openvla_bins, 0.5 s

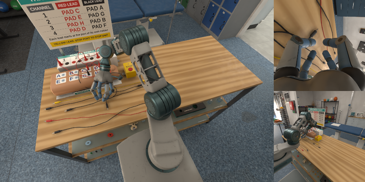R -207 37 756, -16 97 20, -80 0 -61, 35, tips 0 -27 157, 27 0 158, 0 27 157, -27 0 158. Base. Head -18 56. Camera 1526, 0 -56 -83

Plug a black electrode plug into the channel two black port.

144 157 132 103 116 116 56 128 128 128 128 128 128 128 128 128 128 128 128 128 128 128 128 128
